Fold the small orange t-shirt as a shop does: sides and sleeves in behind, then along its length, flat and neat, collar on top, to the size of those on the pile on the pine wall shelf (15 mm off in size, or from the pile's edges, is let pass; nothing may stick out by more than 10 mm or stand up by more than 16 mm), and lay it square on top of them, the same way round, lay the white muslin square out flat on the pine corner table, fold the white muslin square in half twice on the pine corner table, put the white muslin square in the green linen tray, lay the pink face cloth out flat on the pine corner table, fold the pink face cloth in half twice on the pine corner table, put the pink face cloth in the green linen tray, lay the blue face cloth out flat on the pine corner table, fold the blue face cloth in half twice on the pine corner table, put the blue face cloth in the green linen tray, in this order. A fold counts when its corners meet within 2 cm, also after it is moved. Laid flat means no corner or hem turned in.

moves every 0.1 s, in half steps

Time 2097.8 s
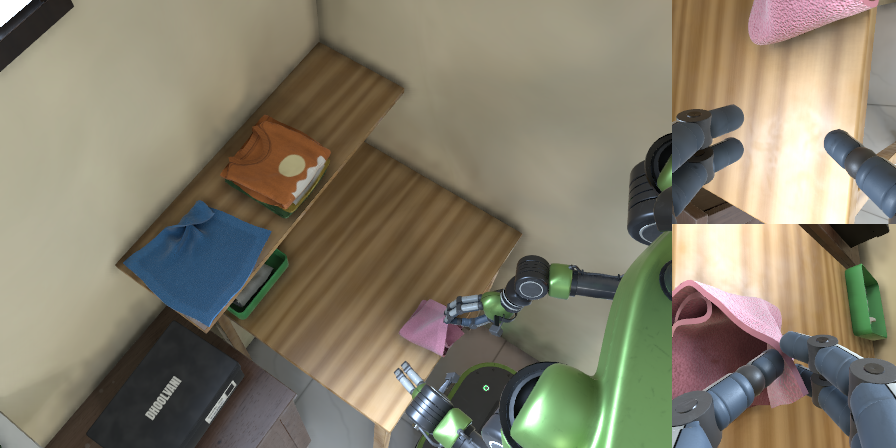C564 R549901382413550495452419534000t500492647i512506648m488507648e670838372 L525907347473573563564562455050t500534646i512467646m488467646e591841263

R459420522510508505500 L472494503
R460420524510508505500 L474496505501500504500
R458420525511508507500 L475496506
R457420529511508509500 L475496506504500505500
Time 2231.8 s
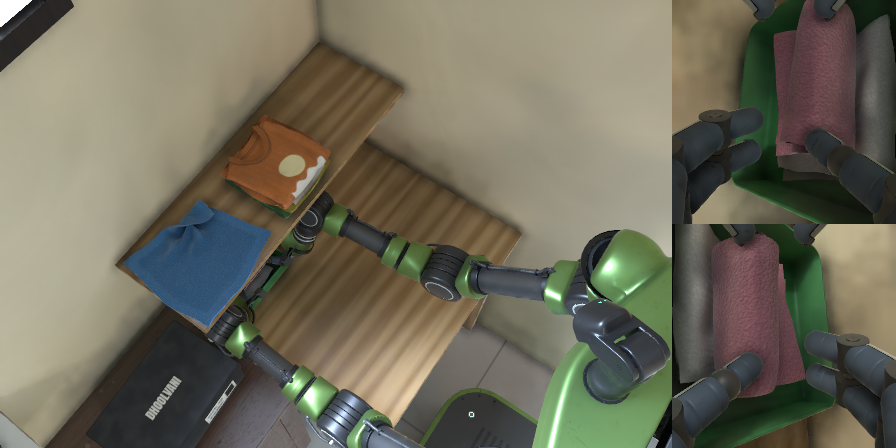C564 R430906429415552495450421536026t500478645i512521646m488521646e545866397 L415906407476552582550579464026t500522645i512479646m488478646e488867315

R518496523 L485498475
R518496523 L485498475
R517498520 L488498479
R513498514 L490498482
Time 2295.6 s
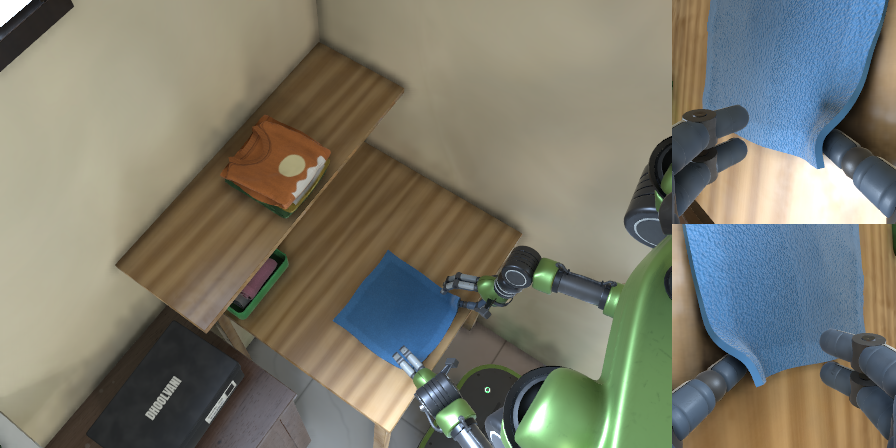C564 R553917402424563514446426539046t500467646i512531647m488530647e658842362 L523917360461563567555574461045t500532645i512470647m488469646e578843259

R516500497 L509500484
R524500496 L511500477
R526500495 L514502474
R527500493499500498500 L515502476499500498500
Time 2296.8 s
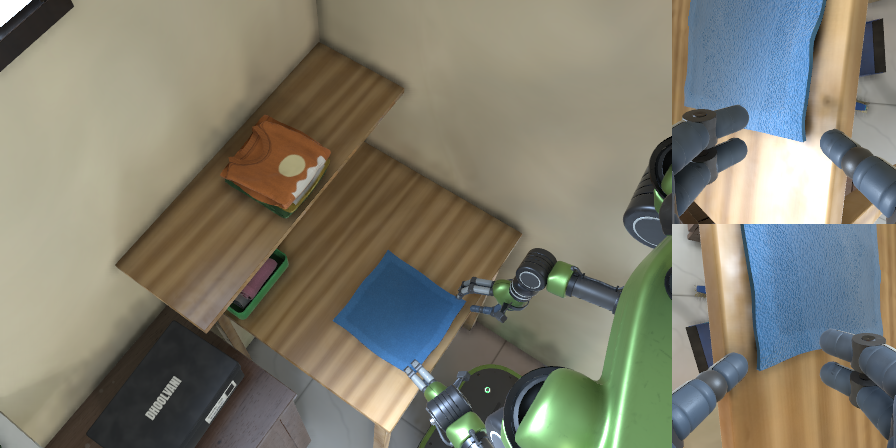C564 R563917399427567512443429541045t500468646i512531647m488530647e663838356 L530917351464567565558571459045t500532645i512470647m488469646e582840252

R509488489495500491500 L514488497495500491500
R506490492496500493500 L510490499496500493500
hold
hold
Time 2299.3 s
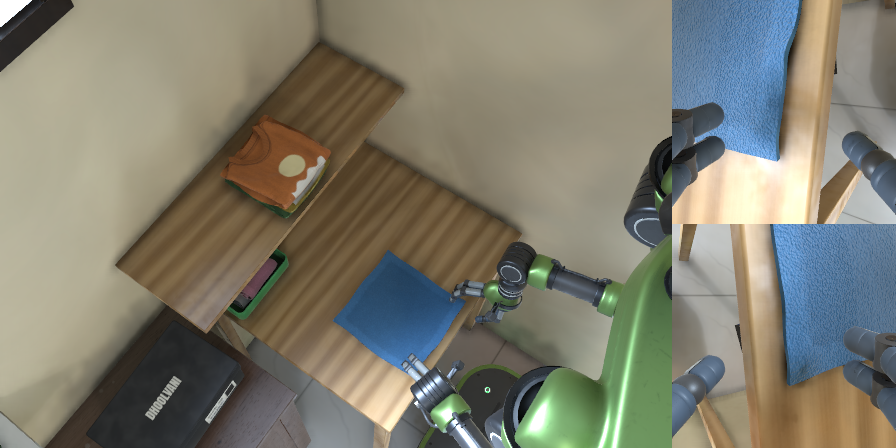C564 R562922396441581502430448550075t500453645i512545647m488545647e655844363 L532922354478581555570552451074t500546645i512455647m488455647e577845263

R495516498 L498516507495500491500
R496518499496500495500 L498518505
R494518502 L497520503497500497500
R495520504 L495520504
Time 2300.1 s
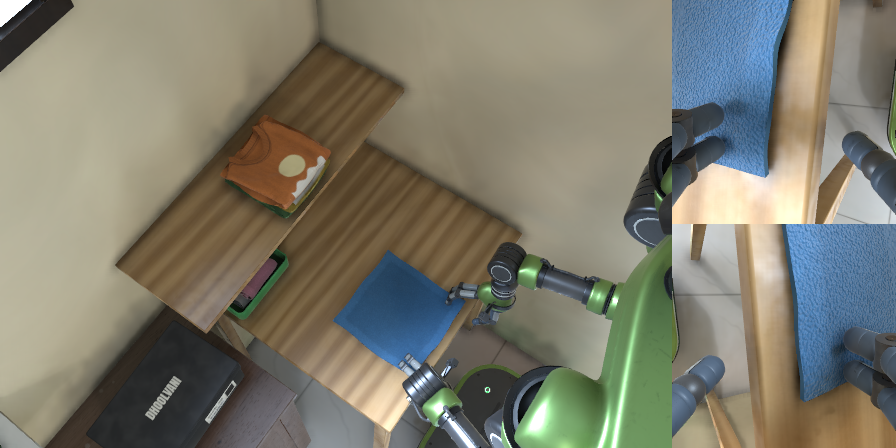C564 R561928396444583500428452551075t500453645i512545647m488546647e651846366 L531928355482583552572547449074t500546645i512455647m488455647e575847268

R505504496 L505502496
R512502492500500500500m500499500 L512502492501500502500
R515502489501500502500 L517502488
R519502487m500497500 L519502487503500503500
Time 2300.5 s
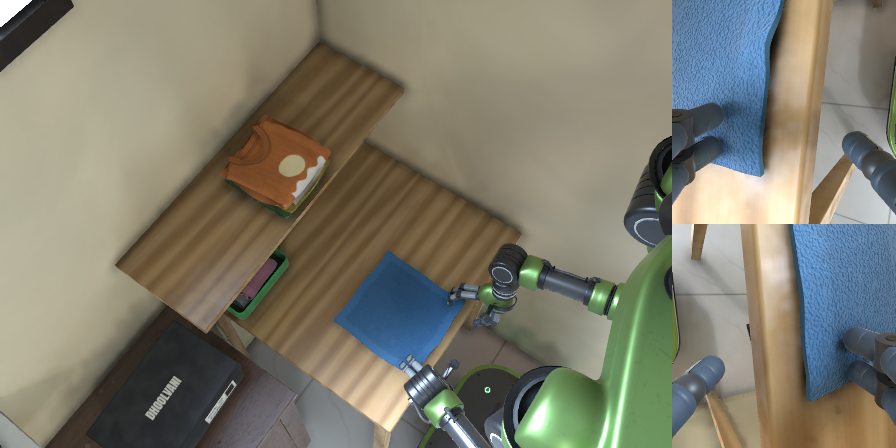C564 R562928396444583500429452551077t500453645i512545647m488548646e652845365 L532928355482583552572548449075t500546645i512455647m488453647e575846266

R519502487501500502500m500496501 L520502485m500502500
R520502485501500502500m500495501 L522502484503500503500
R518502485501500504500 L522502484m500503500
R518502485m500493500 L520502485501500504500
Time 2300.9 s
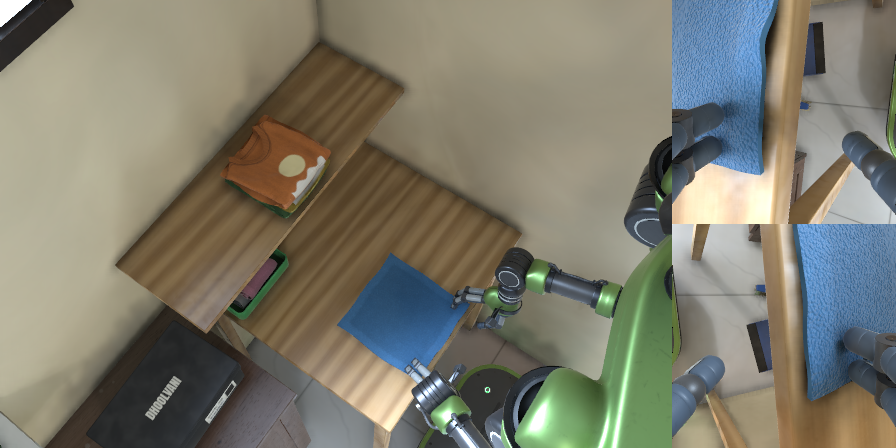C564 R565929394443582501429450551077t500453645i512545647m488548647e655844364 L535928352480582554571550450075t500546645i512455647m488453646e576845262

R519504487503500503500 L520502485
R519504487m500493500 L521502487m500504500
R521504487m500493500 L521502487503500501500
R521502487501500502500 L521502487503500503500
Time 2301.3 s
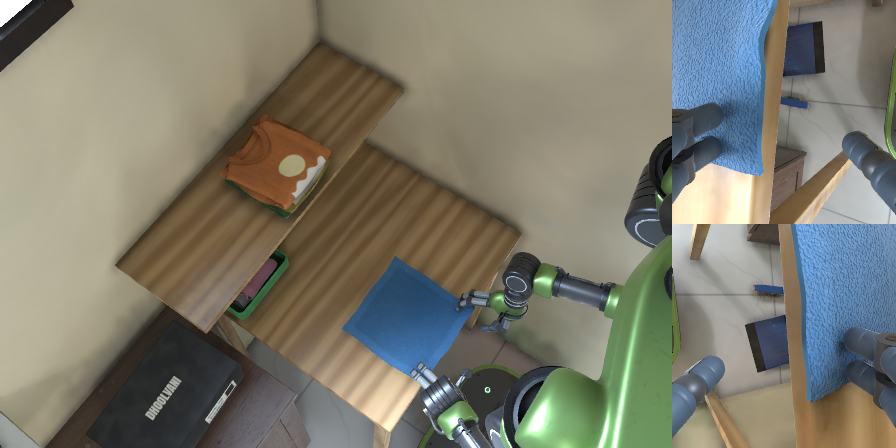C564 R568929392442581502430448550076t500453645i512545647m488547647e659842363 L538928350479581554570551450075t500546645i512455647m488453646e577843258

R519502487501500502500m500492500 L520502485m500504500
R519504487501500504500 L518502485
L513500489501500502500m500504501
R508502493 Lm500505501
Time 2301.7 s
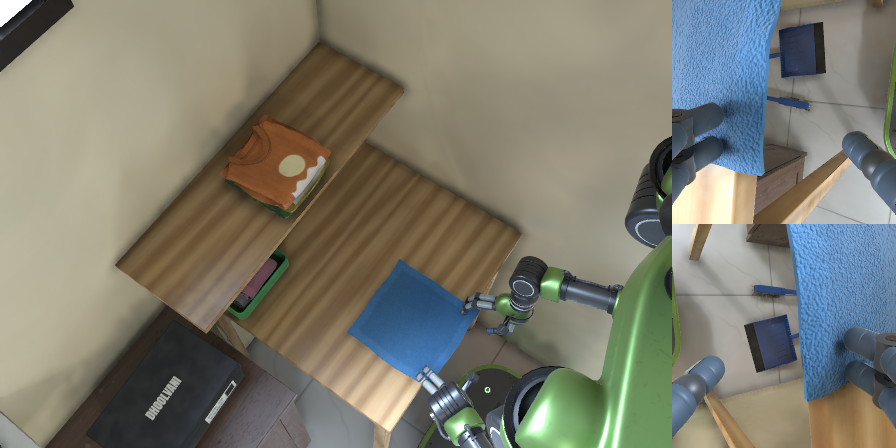C564 R570929390440580503431447549076t500453645i512545647m488547646e662840362 L541929348478580555569553451075t500546645i512455647m488454646e576842255

R503496497501500502500m500492500 L506496498503500503500
R501490497503500503500 L502490499504500505500
R502486499504500505500 L502486499504500507500m500504500
R502484499504500507500 L500482500504500507500
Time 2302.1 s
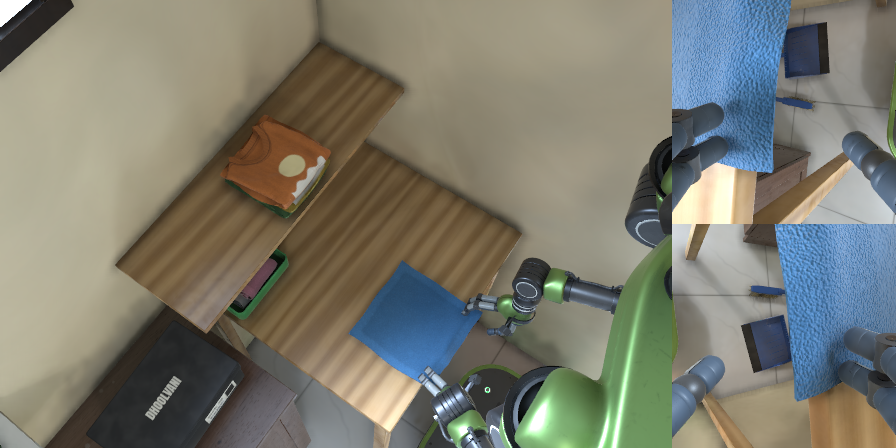C564 R571928389439579504432445548073t500453645i512545647m488541647e664839362 L541928348476579556568555452073t500546645i512455647m488457647e576841252

Rm500498500 Lm500499499
R500492500m500504500 Lm500497500
Rm500506500
Lm500497500
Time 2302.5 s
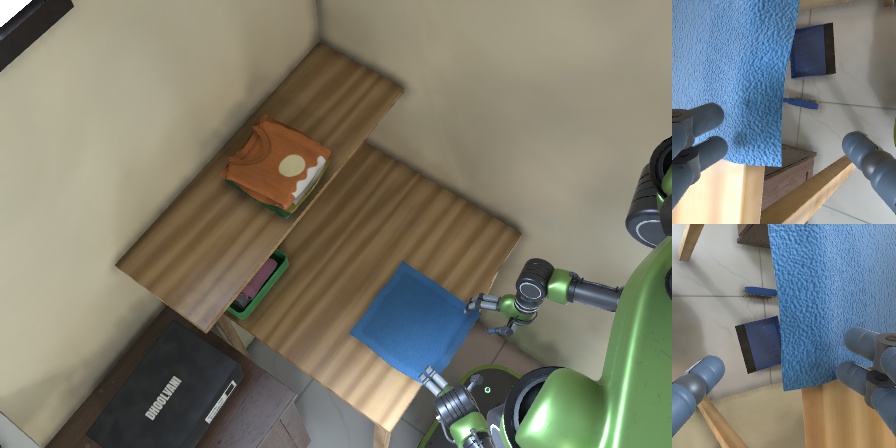C564 R571926389437577505433443548073t500453645i512545647m488542647e665838361 L542926348474578557567557453074t500546645i512455647m488456647e576840251

hold
hold
R500500500503500503500t500505500i500496500m500496500 L500498500503500503500t500496500i500504500m500504500
R500498500507500508500t500513500i500488500m500488500 L500498500507500508500t500488500i500512500m500512500
R503498501508500512500m500488500 L499500498508500512500t500488500
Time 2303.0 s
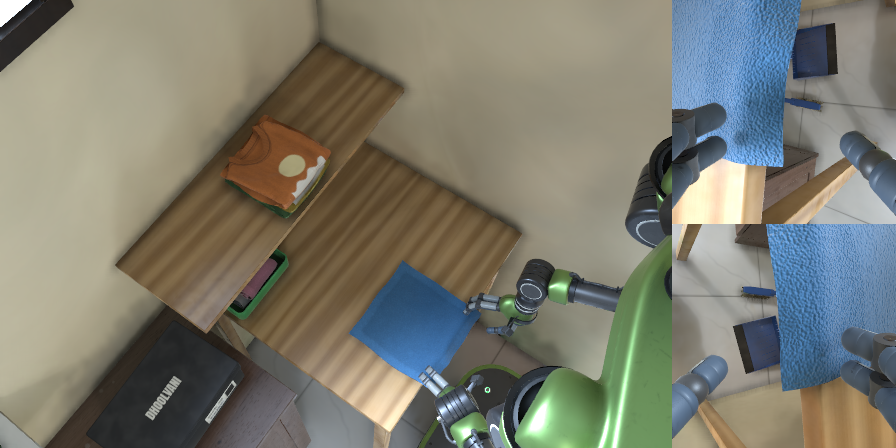C564 R571926389436576506434441547067t500457645i512542647m488542647e666838361 L541926348473577558566559453068t500543646i512458647m488458647e576840250

R503498501509500514500t500511500i500489500m500489500 L499500498511502513500t500489500i500512500m500512500
R503498501509500514500t500504500i500497500m500497500 L499500498511500513500t500497500i500503500m500503500
R503500501508500512500t500502500i500497500m500497500 L499500498511500513500t500497500i500503500m500503500
R503500501510500511500t500503500i500497500m500497500 L499500498509500514500t500497499i500502499m500503499
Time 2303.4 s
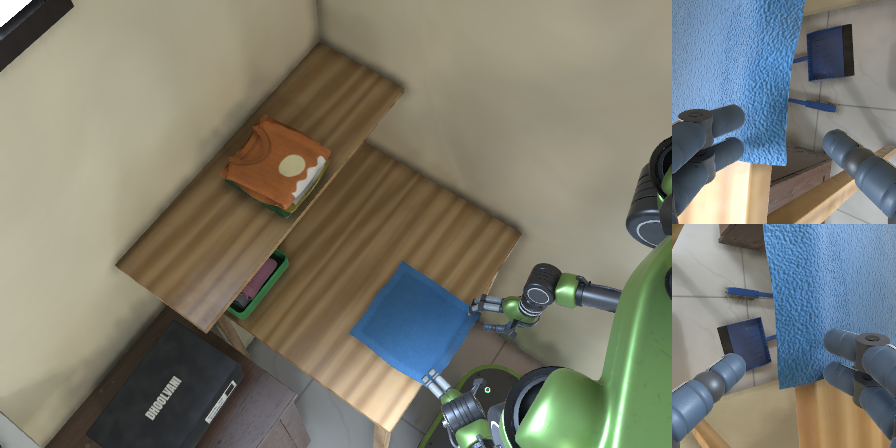C564 R571926390430571509439434544049t500467645i512533647m488533647e669836361 L541926347468571563562566457049t500534646i512467647m488467647e574838246

R501498502511500513500t500507499i500494499m500494499 L497500499509500514500t500492499i500506499m500506499
R503498501511500513500t500502500i500498500m500498500 L497500499508500512500t500498500i500502500m500502500
R503498501509500514500t500499500 L497500499508500512500t500501500
R503498501509500514500m500502500 L499500498508500512500t500503501
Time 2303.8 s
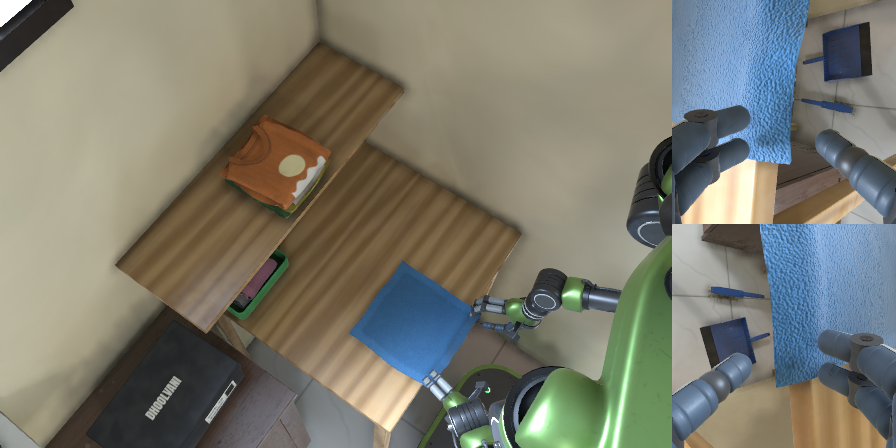C564 R571926390426566513443428540042t500470645i512529647m488529646e672834361 L541926347463566566557572460042t500530645i512470646m488470647e571837244

R501498502508500512500i500501500 L499500498508500512500
Rm500501500 L500500500508500510500
R501500502504500505500
hold
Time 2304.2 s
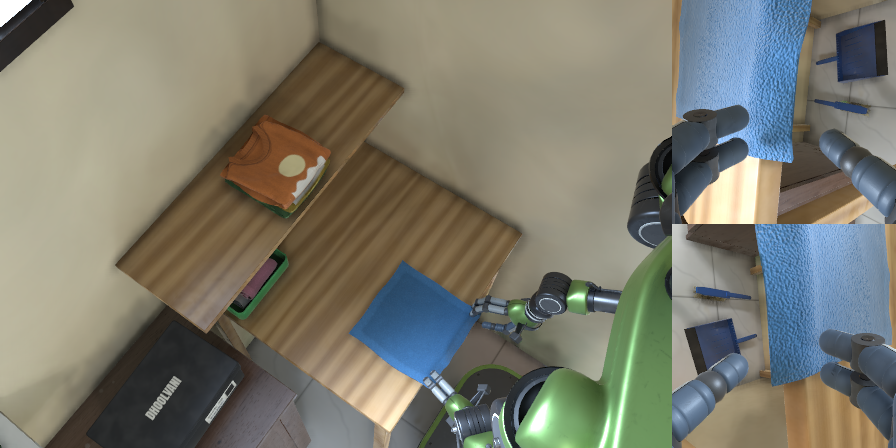C564 R571925390422561515447424538045t500468645i512530647m488530646e674833362 L541925347460561568553576463044t500532646i512470647m488470647e567836241

hold
R500500500
hold
hold
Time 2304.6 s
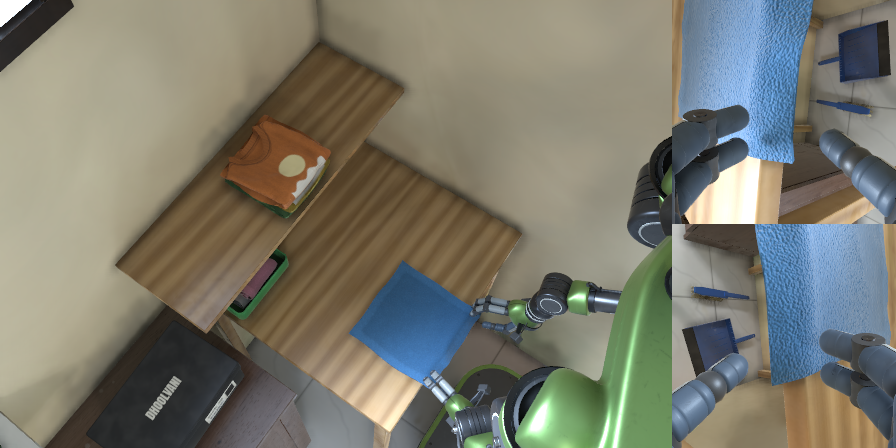C564 R571925390422561515448423537045t500468645i512530647m488530646e674833362 L541925347459561568552577463044t500532646i512470647m488470647e566836241

R491502505 L491502505
R483504512 L483504512
R476506517 L476506517
R473506520 L473506520
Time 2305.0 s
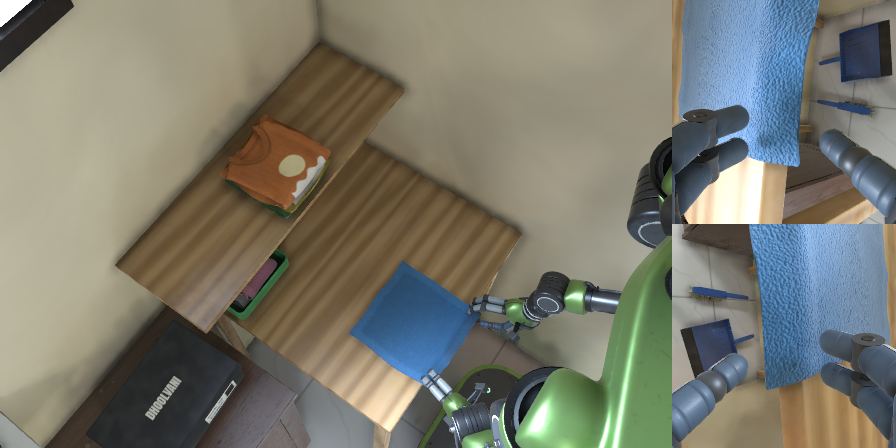C564 R569926391422561515448423537045t500468645i512530647m488530646e672834361 L539926349459560569552577463044t500532646i512470647m488470647e569837243

R473506520 L473506520
R472504518 L475504519
R481498513 L482496515
R488488508 L488488508
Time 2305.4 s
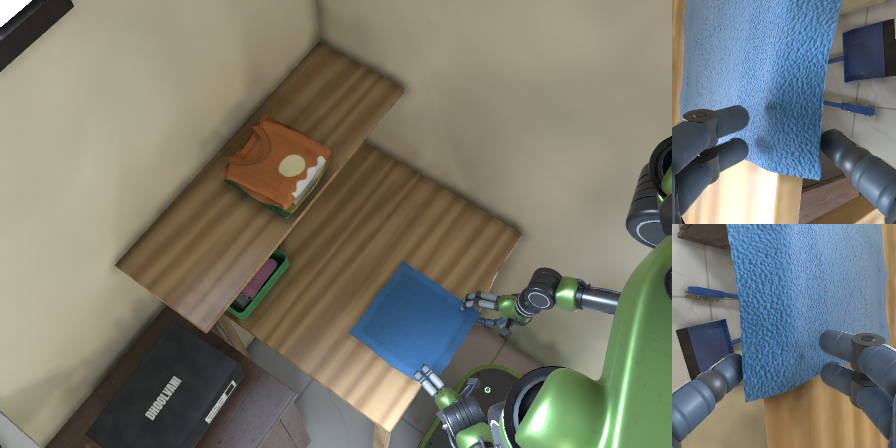C564 R565926394422561515448423537045t500468645i512530647m488530646e668837361 L535927351459561568552577463044t500532646i512470647m488470647e573839248

R495480504 L495480504
R496476501 L497476503
R498474501 L498474501
R498474501 L498474501
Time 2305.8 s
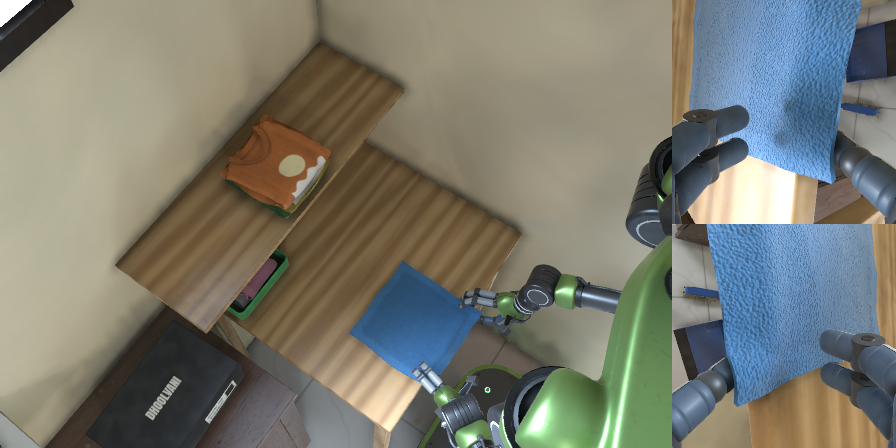C564 R565923395422561516448423537045t500468645i512530647m488530646e668837360 L534923352459561568552577463044t500532646i512470647m488470647e574839247

R497476503 L497474503
R495476504 L497478503
R497478503 L495478504
R496480501 L497480503
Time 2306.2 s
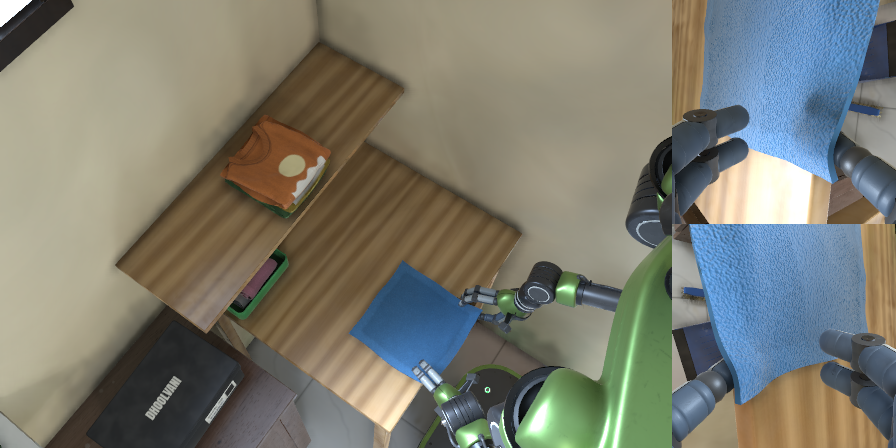C564 R564919395422561515448423537045t500468645i512530647m488530646e669836360 L534920352459561568552577463044t500532646i512470647m488470647e575838247

R496486501 L497486503
R498492501
L498496501
hold
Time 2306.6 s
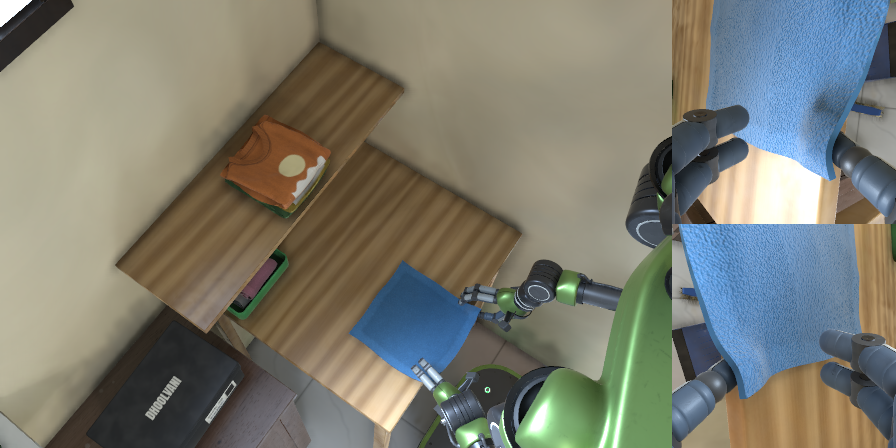C564 R564918395422561516448423537045t500468645i512530647m488530646e669836360 L533918353459561568552577463044t500532646i512470647m488470647e575838247

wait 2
R502502499t500504500i500495500m500495500 L502502499t500494500i500505500m500505500
R502504499 L504504499
R504506499t500504500i500495500 L504506499i500505500m500505500
R503506497t500504500i500495500m500495500 L503506497t500494500i500505500m500505500
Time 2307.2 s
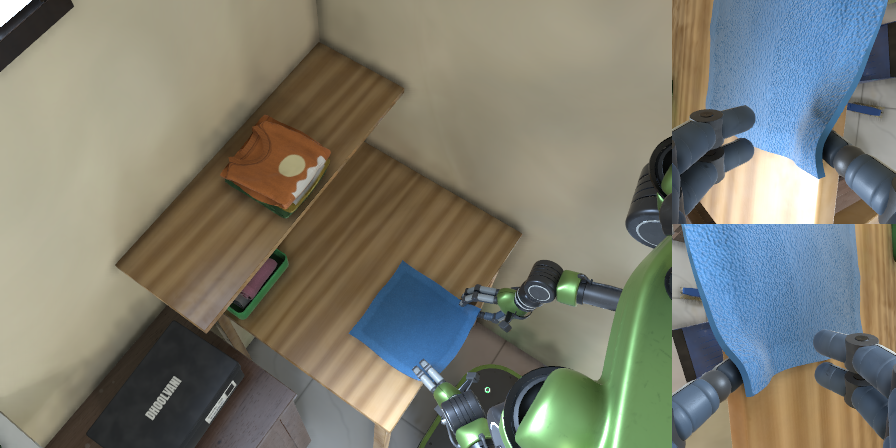C564 R564918395422561515448423537038t500471645i512527647m488527646e669836360 L534918352459561568552577463036t500527646i512474647m488474647e575838246

R505506496t500504500i500495500m500496500 L503506497t500494500i500505500m500505500
R505506496t500504500i500495500m500496500 L505506496t500494500i500505500m500505500
R505506496t500504500i500495500m500496500 L505506496t500494500i500505500m500505500
R503506497t500504500i500495500m500496500 L505506496t500494500i500505500m500505500
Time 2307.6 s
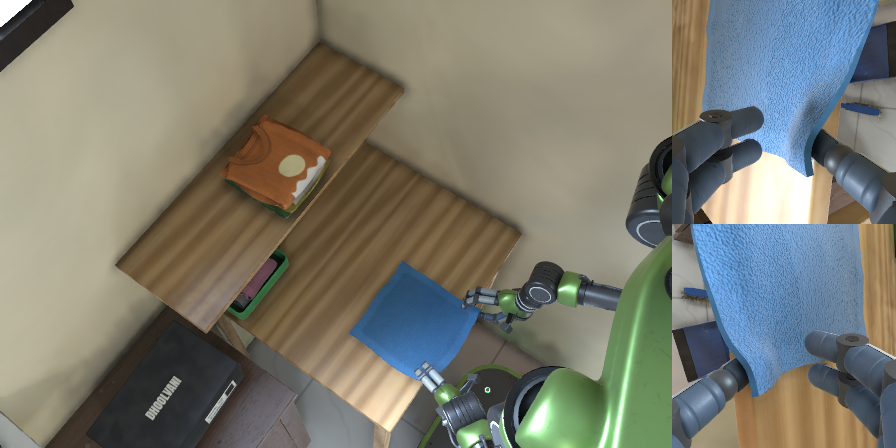C564 R565919394422561516448423537028t500476645i512521647m488522646e670835360 L534919352459561568552577463023t500520646i512479647m488480647e575838246

R503506497t500504500i500495500m500496500 L503506497t500494500i500505500m500505500
R504506499t500504500i500495500m500496500 L504506499t500494500i500505500m500505500
R506506498t500504500i500495500m500496500 L504506499t500494500i500505500m500505500
R506506498t500504500i500495500m500496500 L506506498t500494500i500505500m500505500
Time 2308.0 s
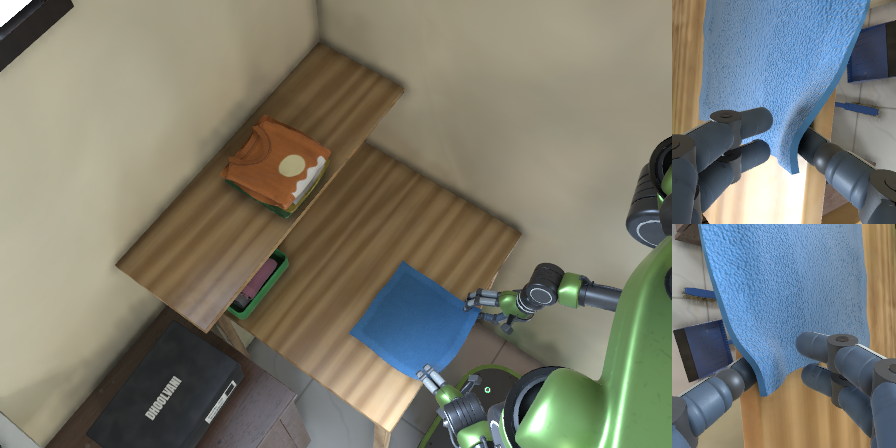C564 R565920394422561515448423537019t500481645i512515647m488517646e670835360 L535920351459561568552577463011t500513646i512485647m488485647e574838245

R505506496t500504500i500495500m500496500 L505506496t500494500i500505500m500505500
R503506497t500504500i500495500m500496500 L505506496t500494500i500505500m500505500
R503506497t500504500i500495500m500496500 L505506496t500494500i500505500m500506500
R504506499t500504500i500494500m500496500 L503506497t500494500i500505500m500506500
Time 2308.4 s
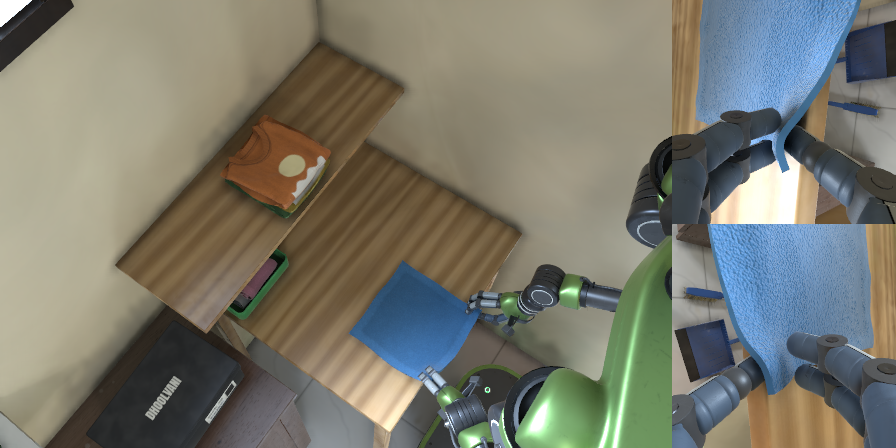C564 R566921393422561515448423537009t500485645i512510647m488513646e671835360 L536921351459561568552577463000t500507646i512490647m488490647e573838245

R504506499t500504500i500494499m500495500 L503506497i500506500m500506500
Rt500504500i500494499 L504506499t500497499i500507499m500507499
R502504499t500504500i500495500m500495500 Li500508498m500509498
Rt500504500i500495500m500495500 Li500509498
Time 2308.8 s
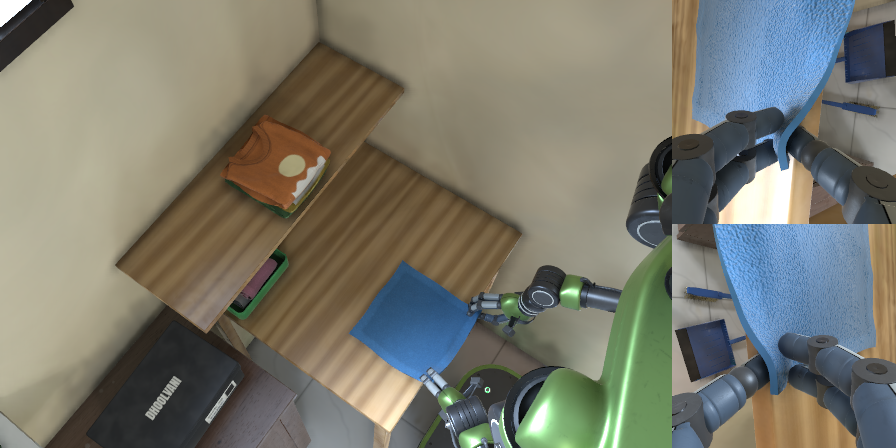C564 R567922393422561516448423537001t500489646i512505647m488509647e671835360 L536922350459561568552577463000t500507648i512492648m488493648e572838245

Rt500505500m500495500 L500500500t500490496i500507497m500507497
R500500500t500506500i500495499m500494500 Lt500484493i500510495m500510495
Rt500501499m500493499 Lt500480490i500513493m500513493
Rt500505497i500494497m500496498
Rt500511495i500489495m500492496
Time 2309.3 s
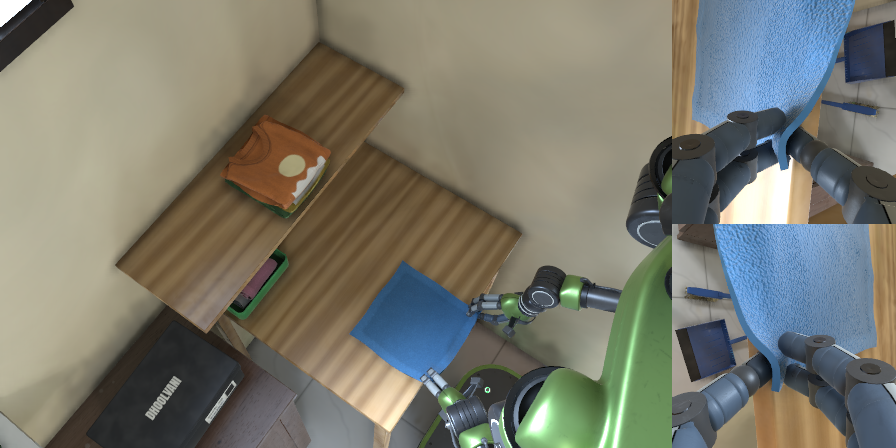C564 R567922393422561515448423537000t500489646i512504648m488505648e671835360 L536922350459561568552577463000t500506647i512493648m488493648e572838245

Rt500517493i500486494m500489495 Lt500482491
Rt500518492i500485493m500488494
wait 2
R496496501 L497496503499500498500
R495490504499500498500 L495490504
R491486505497500497500 L492486507497500497500
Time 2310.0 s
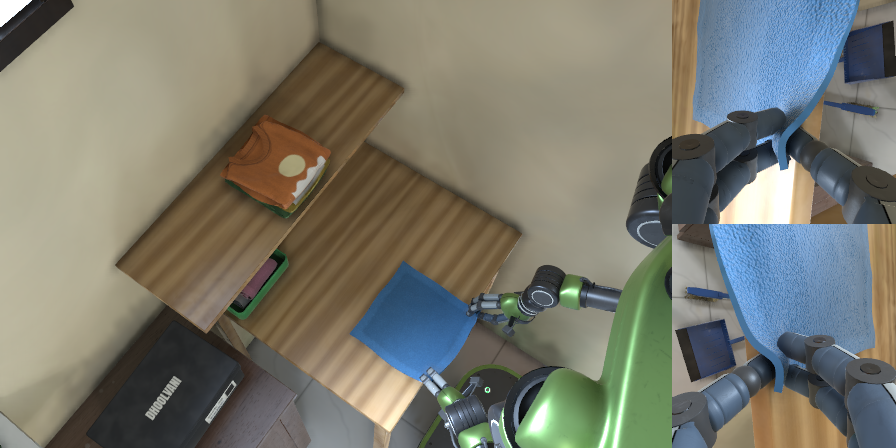C564 R566921393422561515447424537000t500490646i512505648m488505647e671835360 L536921351460561568553576463000t500506647i512493648m488493648e573838245

R492484507 L490484508
R488484508497500497500 L488484508497500497500
R489484510497500497500 L488484508497500497500
R485484511496500495500 L485482511496500495500
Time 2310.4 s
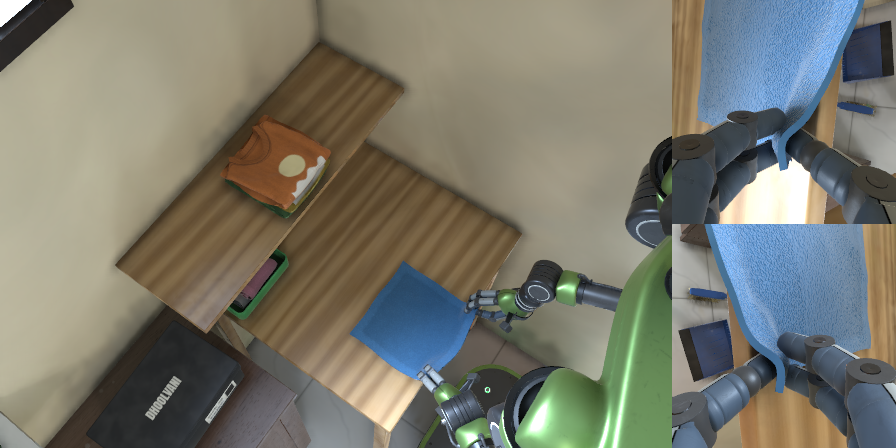C564 R565919395423563514446425539000t500490646i512505648m488505647e669836359 L534919352461563567554575462000t500506647i512493648m488493648e575838247

R484482514496500495500 L484482514
R480480515496500495500 L482482515496500495500
R478480516496500495500 L480480515496500495500
R477478518496500493500 L477478518496500493500
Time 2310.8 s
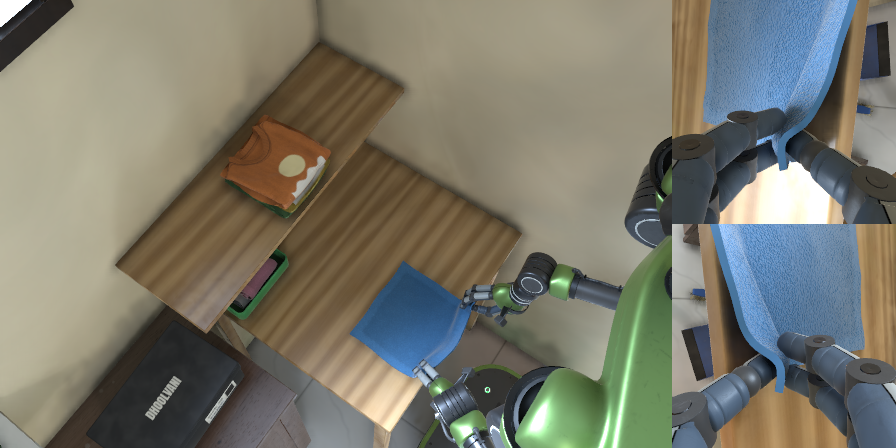C564 R562916397425565513444428540000t500490646i512505648m488505647e666838359 L531916354463565566556572460000t500506647i512493648m488493648e577840250

R475476519496500493500 L475476519496500493500
R472474522496500493500 L472476522496500493500
R472472522495500491500 L470474523495500491500
R469470525495500491500 L469470525495500491500
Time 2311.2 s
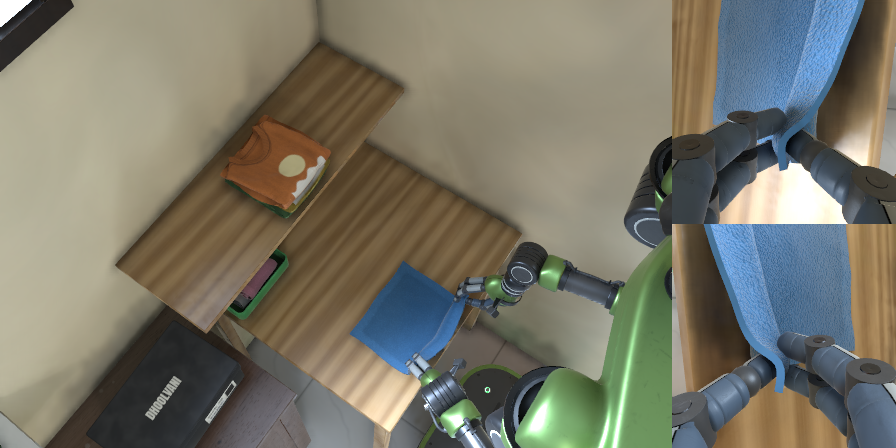C564 R558912400428568511441431542000t500490646i512505648m488505647e661840360 L527912357466568564559569458000t500506647i512493648m488493648e579842256

R469468525493500492500 L468470524493500492500
R467468526493500492500 L467468526493500492500
R465468527492500490500 L465468527492500490500
R463466527492500490500 L463466527492500490500
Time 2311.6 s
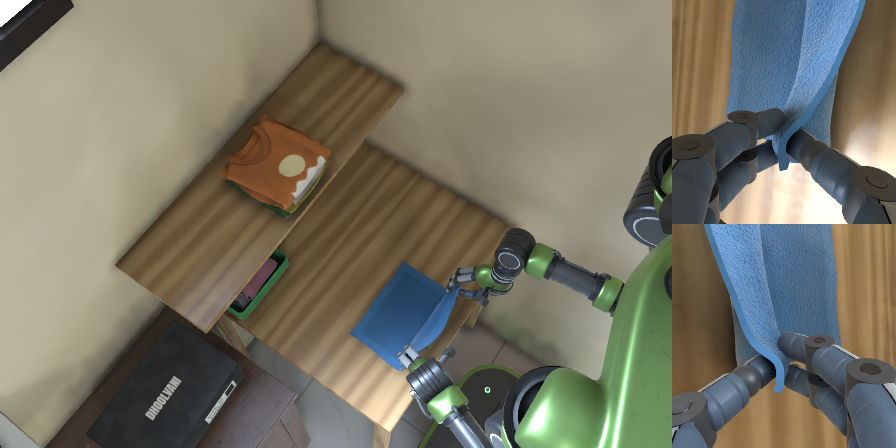C564 R552907404431572509438436545000t500490646i512505648m488505647e654844363 L522907361469572562562564456000t500506647i512493648m488493648e577845263

R462466530492500490500 L463466529492500490500
R462470530492500490500 L463472529492500490500
R463476529494500489500 L463478529492500490500
R463490529494500489500 L463492527492500490500
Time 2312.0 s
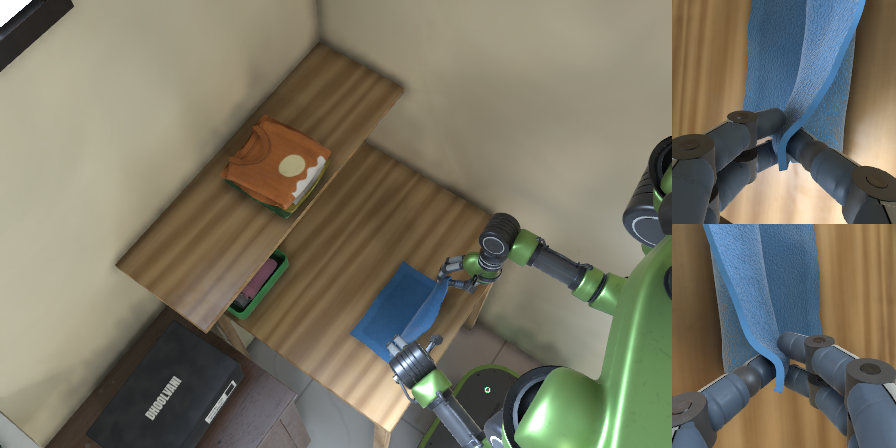C564 R546903409436576506434441547000t500490646i512505648m488505647e645848368 L516903366473577559566559453000t500506647i512493648m488493648e573848272

R465502529494500489500 L465502527492500490500
R465514527492500490500 L465516527492500490500
R467522526493500492500 L467522526495500491500
R469526525493500492500 L469526525495500491500
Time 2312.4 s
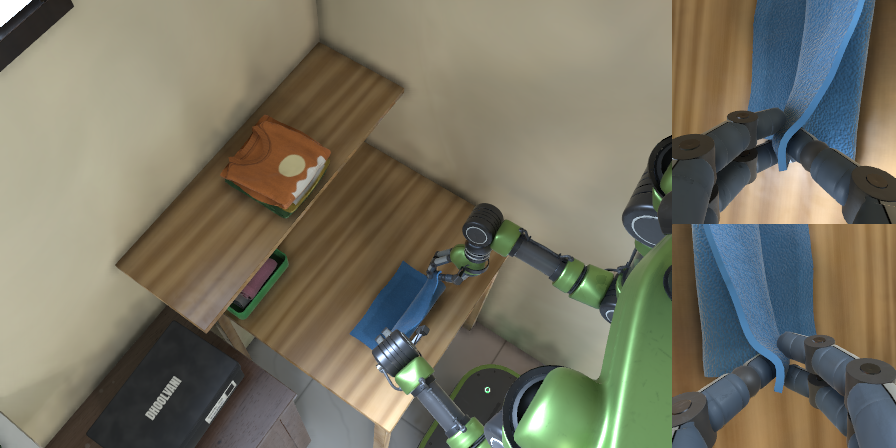C564 R541905413440580503431446549000t500490646i512504648m488505647e636850373 L511906370477580556569554451000t500506647i512493648m488493648e567850281

R470528525495500491500 L470526523495500491500
R472526522495500491500 L474526522493500492500
R474524522495500491500 L475524519494500494500
R475522519496500493500 L477522518496500493500
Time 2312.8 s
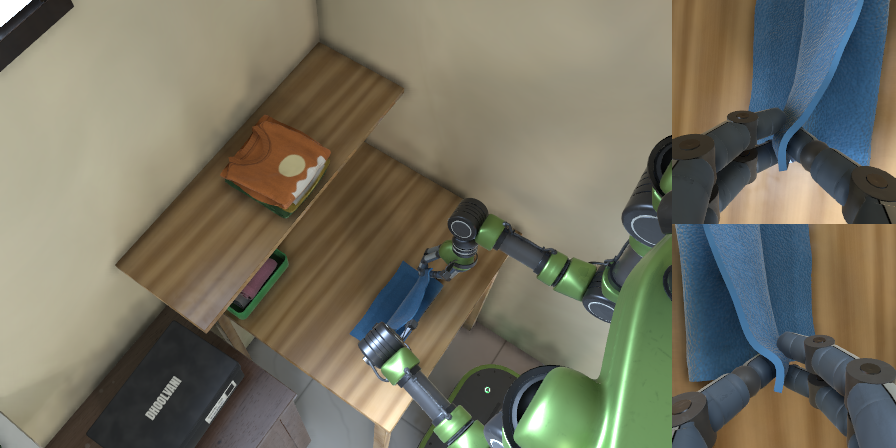C564 R536910417443582500429451551000t500490646i512504648m488505647e628851378 L506910374481583553571549449000t500506647i512493648m488493648e562851288

R479520518496500495500 L478520516
R480520515 L480520515
R482518515 L481518513
R483516512 L485516511
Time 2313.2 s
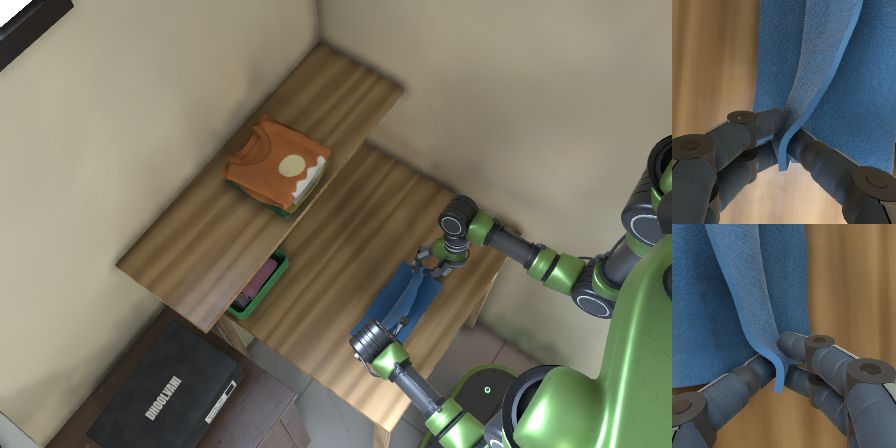C564 R533912419445583499428453551000t500490646i512504648m488505647e623852381 L503913376483583553572547449000t500506647i512493648m488493648e558852292

R485514511 L485514511
R487512511 L487512511
R488510508 L489510510
R490510508 L490510508
